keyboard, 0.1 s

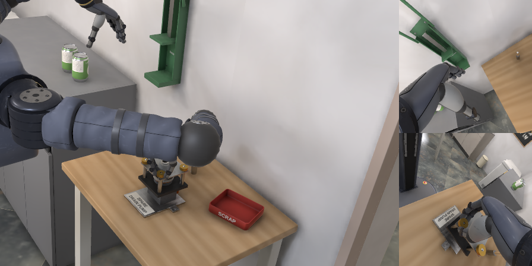R -10 824 1181, 0 100 0, -88 0 47, 17, tips 15 30 124, 24 63 125, 6 62 125, -10 43 56, -22 42 51. L -222 556 1468, 0 100 0, -76 0 -65, 96, tips 15 12 123, 21 -106 124, 4 -106 125, -13 -107 122, -28 -104 102. Camera 958, 6 50 86, 99 -12 0

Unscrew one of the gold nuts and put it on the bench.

R> a1 q12 x15
